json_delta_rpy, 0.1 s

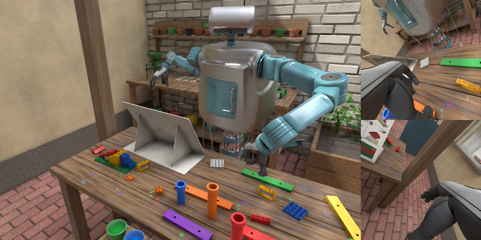R 97 -581 217, 0 0 -100, 97 -26 0, 96, tips 15 -12 123, 21 106 124, 4 106 125. L 425 394 168, 0 0 -100, 38 93 0, 35, tips 15 -12 111, 15 -81 112, 6 -43 75. Base. Camera 1058 738 654, -60 -69 -40, -75 66 -2

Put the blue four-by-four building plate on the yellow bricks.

{"left": {"position": {"x": -13.3, "y": 17.4, "z": -10.7}, "rotation": {"roll": 0.0, "pitch": 0.1, "yaw": 2.5}}}
